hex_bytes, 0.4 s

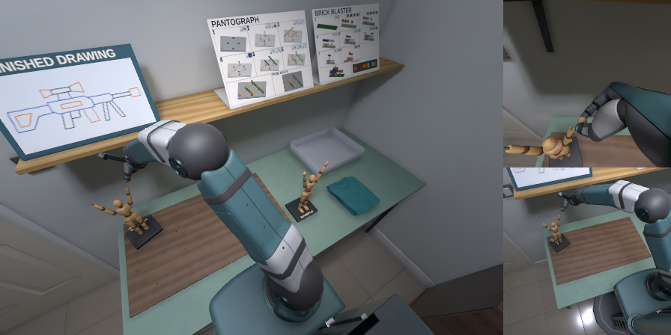R -484 567 480, -52 81 -26, -16 21 96, 2, tips 15 33 124, 16 56 125, 7 45 62. Base. Head -28 47. Camera 947, 0 73 68, 100 0 0

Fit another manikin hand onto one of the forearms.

8547EE87E7AC84873EFFF800800800800800800800800800800800800800800
